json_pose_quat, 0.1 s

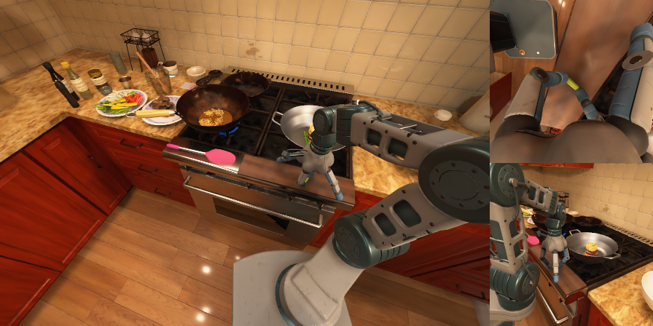R 399 -69 961, 0 0 -100, 73 -69 0, 26, tips 0 -21 157, 118 0 143, 0 24 157, -120 0 142. Base. Camera 16 161 1530, 63 -2 -78, -3 -100 0
{"arm": {"position": [0.399, -0.069, 0.961], "rotation": [0.001, 0.918, 0.396, 0.000], "gripper": 0.026, "thumb": [0.000, -0.021, 0.157], "index": [0.118, 0.000, 0.143], "middle": [0.000, 0.024, 0.157], "ring": [-0.120, 0.000, 0.142]}, "base": [0.000, 0.000, 0.000]}

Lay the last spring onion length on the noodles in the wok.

{"arm": {"position": [0.400, -0.069, 0.961], "gripper": 0.011, "thumb": [0.000, -0.019, 0.157], "index": [0.117, 0.000, 0.143], "middle": [0.000, 0.022, 0.156], "ring": [-0.118, 0.000, 0.144]}}
